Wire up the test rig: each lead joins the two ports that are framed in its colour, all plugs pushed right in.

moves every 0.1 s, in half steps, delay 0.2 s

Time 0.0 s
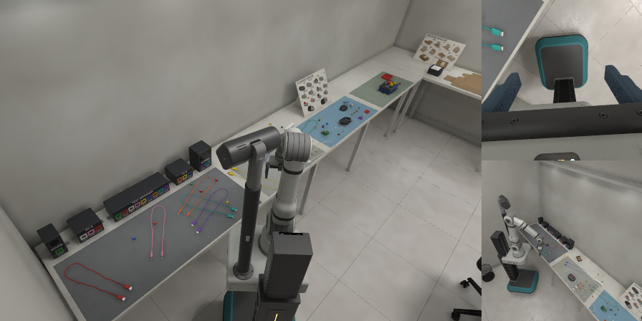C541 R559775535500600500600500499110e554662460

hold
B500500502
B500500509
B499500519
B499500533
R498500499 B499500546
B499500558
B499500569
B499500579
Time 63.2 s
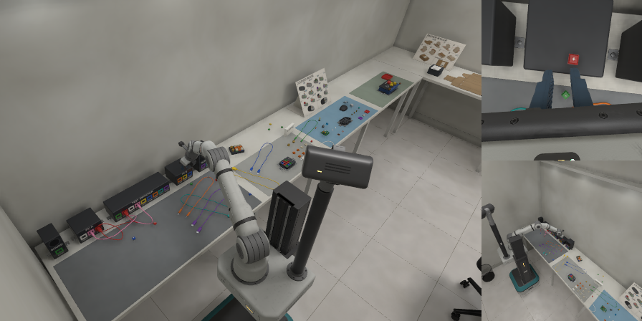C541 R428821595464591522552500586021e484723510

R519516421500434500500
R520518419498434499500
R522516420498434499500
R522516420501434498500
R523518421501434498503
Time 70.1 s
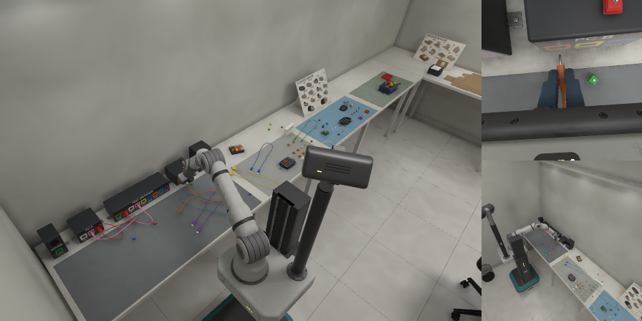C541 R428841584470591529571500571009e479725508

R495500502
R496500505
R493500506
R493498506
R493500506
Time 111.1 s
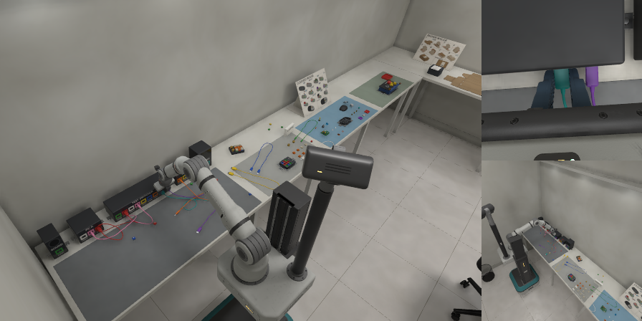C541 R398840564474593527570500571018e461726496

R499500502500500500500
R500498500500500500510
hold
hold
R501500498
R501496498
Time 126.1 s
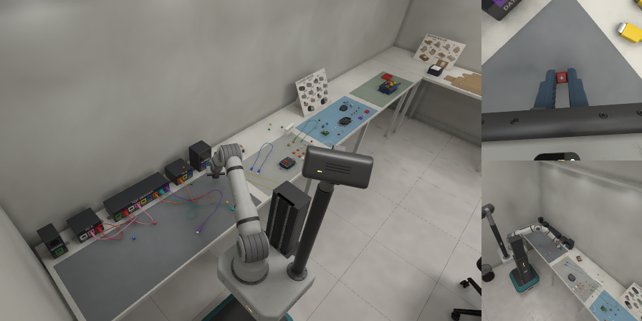C541 R473839598492590542598500518014e498720513

R400456463498460499500
R389462488500464500500
R386468509500468500500
R387472520500472500500
R388474528499474502500
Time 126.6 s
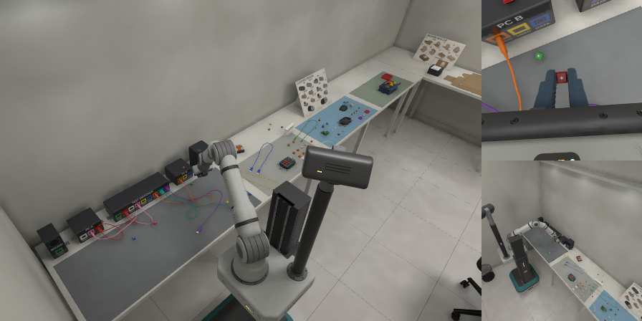C541 R446825588478591536585499553014e488711505

R390478528499476502500
R400490526500478500500
R414504524502482501500
R444522516502488501500
R474534508
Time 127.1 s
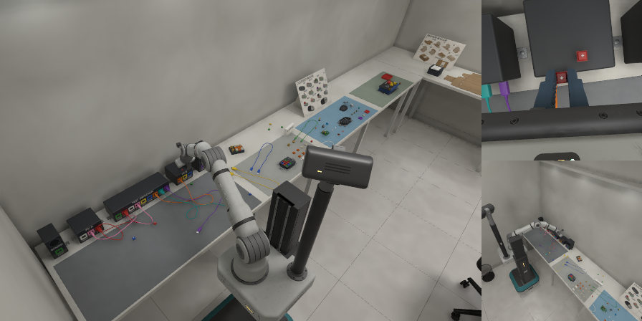C541 R420822595471591530572500569014e478724507

R495528502
R500516500
hold
hold
hold
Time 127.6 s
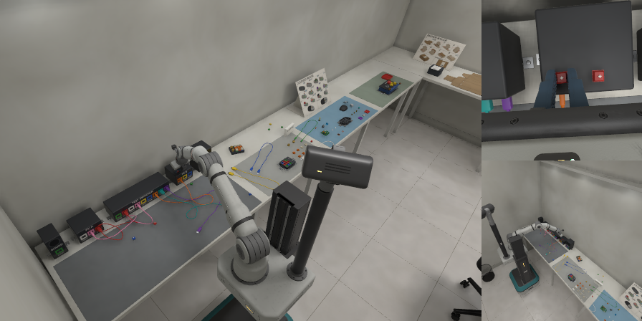C541 R416828596470591530571500571014e476730509

R500500500500500500510
R500500500500500500507
hold
hold
R500496500
R502478496500498500500
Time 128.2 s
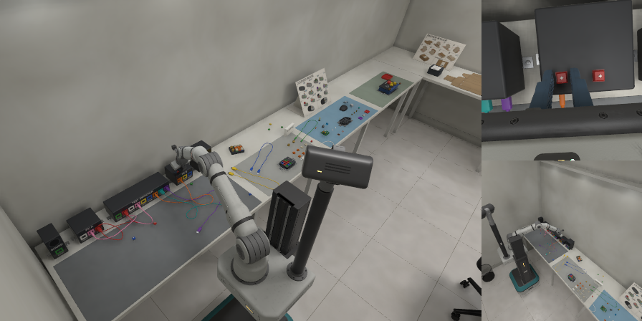C541 R417828596470591530571500571021e476730509

R501462487500494500500
R493460457500480500500
R482472425500462500503
R470486402500448500500
R465498389500440500504
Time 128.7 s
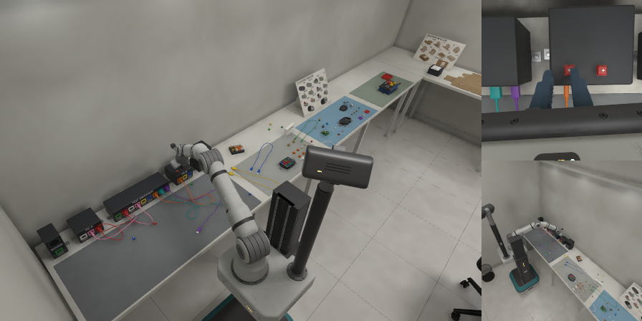C541 R416821590467591527563500577021e477724506

R465506385498436499500
R464508382498436499500
R464510382498436499500
R467510381500434500500
R469508382500434500500
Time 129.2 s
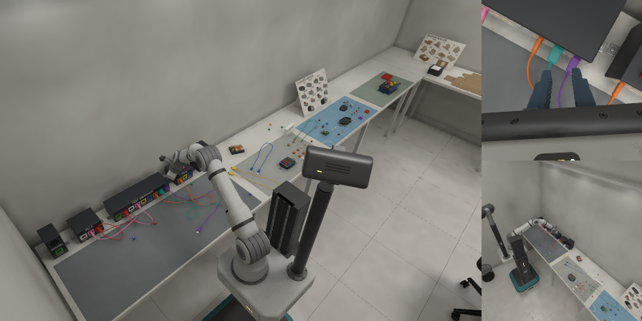C541 R406822558458591504509500600025e474711497

R469508382498434499503
R469510382498436499500
R470508383500436500503
R472508384500436500500
R472508384498436499500
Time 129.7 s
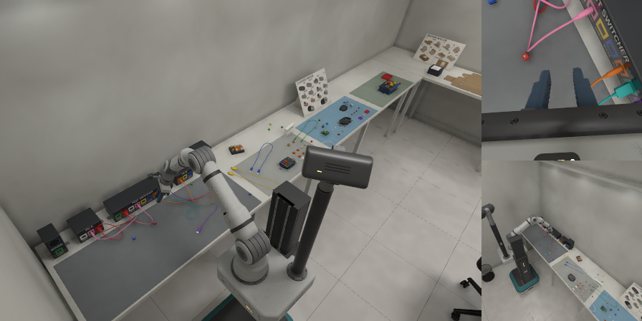C541 R399824531462591482458500591030e468709491

R472510384498436499500
R472508384498436499500
R474508384500436500500
R473508386500436500504
R472508388500436500500
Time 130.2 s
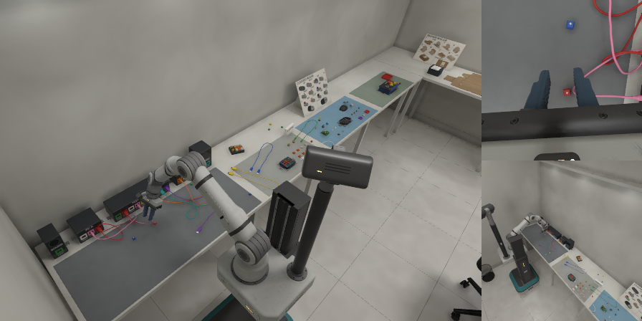C541 R391826498480591463412500548030e456709479

R472508388498436499505
R475510387498436499500
R474510389500436500500
R473508391500436500500
R473508391498436499500
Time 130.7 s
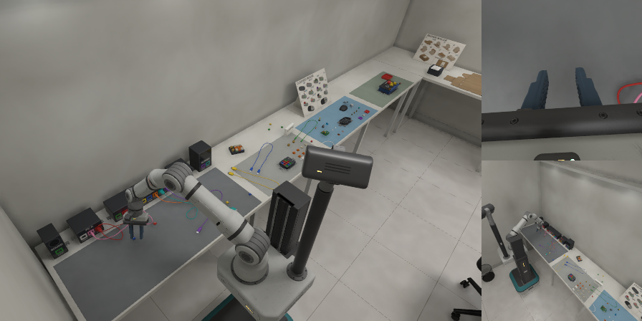C541 R385828471501591458400500497035e447712468

R475508392498436499500
R475508392500438500503
R474508393500438500500
R474510395500436500503
R473510397499438502500
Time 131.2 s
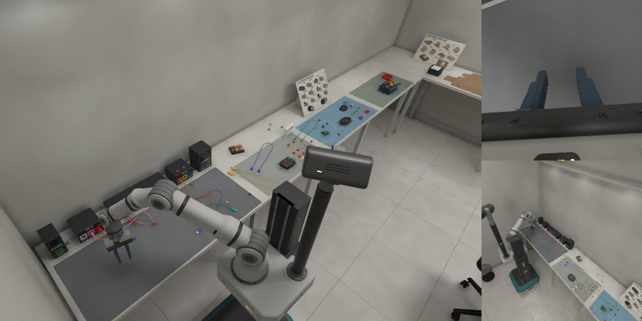C541 R379830443524591466418501443038e436718450

R475508402500442500500
R479504422500454500500
R484504444498466499500
R493502472498482499500
hold
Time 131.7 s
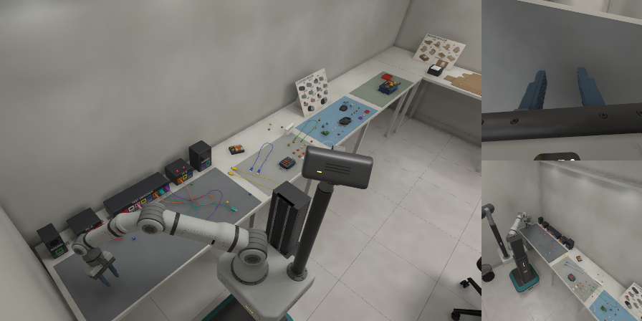C541 R372833420538591482455501411039e428728430

hold
hold
hold
hold
B498500500
B493500500
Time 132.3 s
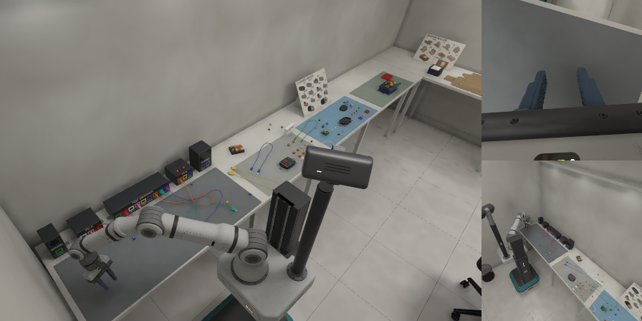C541 R372833417539590483460500409039e427731428

B488500501
B483500501
B479500502
B474500502
B469500503
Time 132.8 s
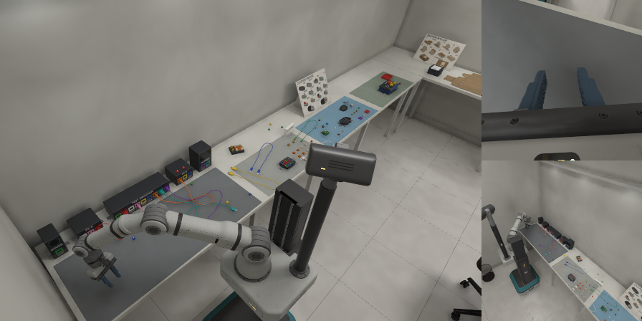C541 R376833421539590483460500409039e431731431

B464500504
B460500505
B456499505
B452499506
B449500505
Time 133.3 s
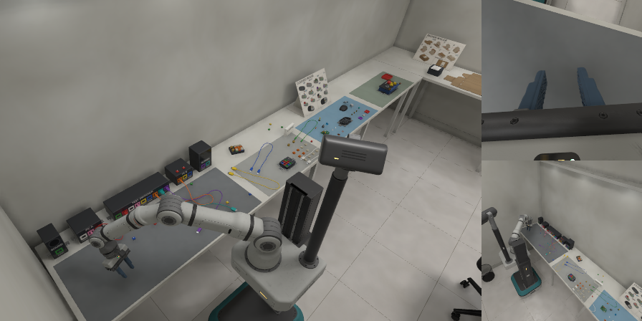C541 R391833434539590483460500408039e446731445

B446500505
B443500506
B440500507
B438500507
B436500507
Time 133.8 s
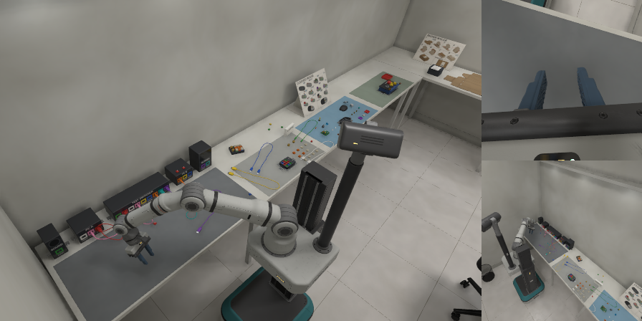C541 R411833453539590484461500408039e467731464

B435499507
B434499508
B434499508
B433499508
B433499508
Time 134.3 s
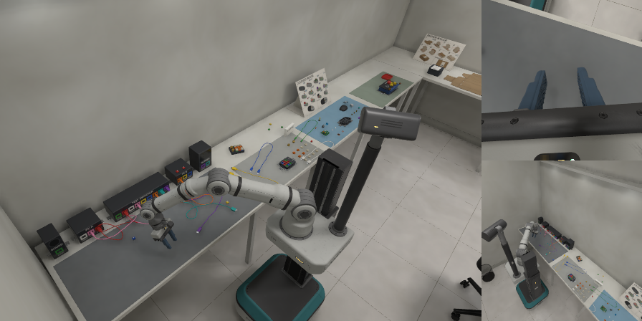C541 R436833475539590484462500408039e491731486

B433500507
B435500507
B436499508
B438499508
B440499507
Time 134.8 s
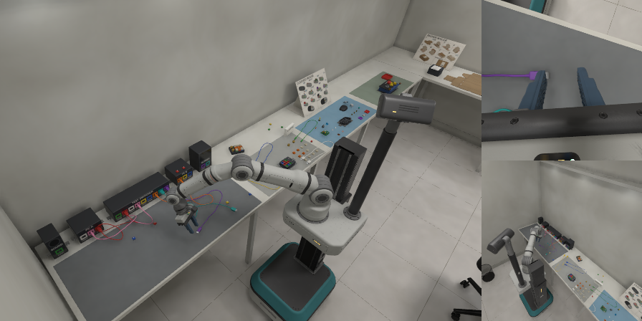C541 R460833497540590484463500407039e516730509

B442500507
B445499507
B448499507
B451499506
B455500505
